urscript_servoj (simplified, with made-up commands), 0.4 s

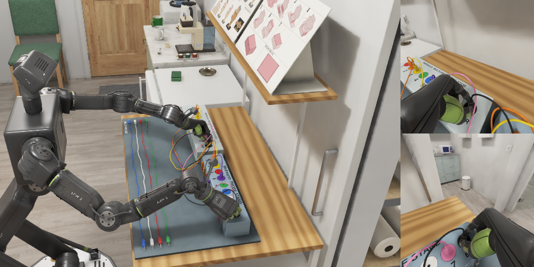R joints 55 32 -16 67 23 -69 64, 707 -399 101, 46 35 -82, 61 -79 0, 1, tips 16 36 124, 16 59 126, 6 45 62, -10 43 56, -22 42 51. L joints 78 12 -72 67 29 -78 117, 706 53 104, 45 -36 -82, -62 -78 0, 0, tips 16 -36 124, 18 -58 126, 7 -45 64, -10 -42 58, -22 -41 52. Torso joints 416. Base. Camera 342 -1471 1148, 18 82 -54, 98 -20 2
right: servoj([0.9618, 0.5551, -0.2813, 1.1624, 0.4024, -1.2041, 1.1171])
right: rq_move(252)
right: set_thumb([0.016, 0.036, 0.124])
right: set_index([0.016, 0.059, 0.126])
right: set_middle([0.006, 0.045, 0.062])
right: set_ring([-0.010, 0.043, 0.056])
right: set_little([-0.022, 0.042, 0.051])
left: servoj([1.3645, 0.2099, -1.2640, 1.1688, 0.4990, -1.3654, 2.0354])
left: rq_move(255)
left: set_thumb([0.016, -0.036, 0.124])
left: set_index([0.018, -0.058, 0.126])
left: set_middle([0.007, -0.045, 0.064])
left: set_ring([-0.010, -0.042, 0.058])
left: set_little([-0.022, -0.041, 0.052])
set_torso([0.416])
set_base([0.000, 0.000, 0.0000])

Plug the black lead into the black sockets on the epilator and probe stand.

right: servoj([0.9869, 0.5607, -0.2914, 1.1768, 0.4109, -1.2408, 1.1226])
right: rq_move(246)
right: set_thumb([0.017, 0.035, 0.123])
right: set_index([0.015, 0.060, 0.126])
right: set_ring([-0.011, 0.043, 0.056])
left: servoj([1.3838, 0.2075, -1.2501, 1.1750, 0.5112, -1.3904, 2.0210])
left: rq_move(240)
left: set_thumb([0.015, -0.033, 0.124])
left: set_index([0.015, -0.062, 0.125])
left: set_middle([0.006, -0.044, 0.072])
left: set_ring([-0.010, -0.040, 0.065])
left: set_little([-0.021, -0.039, 0.060])
set_base([0.000, 0.000, -0.0002])
